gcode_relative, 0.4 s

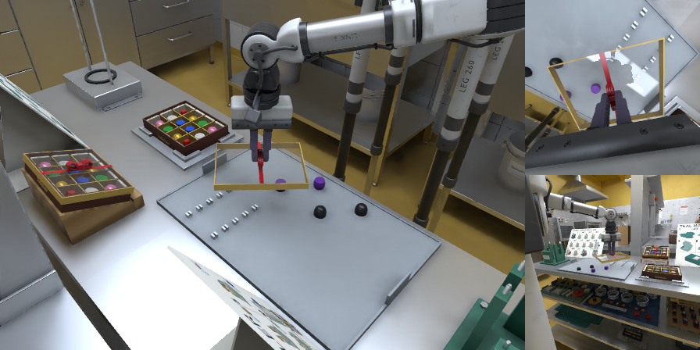R 705 -44 108, 3 0 -100, 70 -71 2, 11. Camera 1209 397 604, -59 -50 -63, -66 75 1

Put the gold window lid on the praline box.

G91 G1 X-15.0 Y-92.7 Z-0.2 A0.2 B-0.7 C-15.6 S8.3
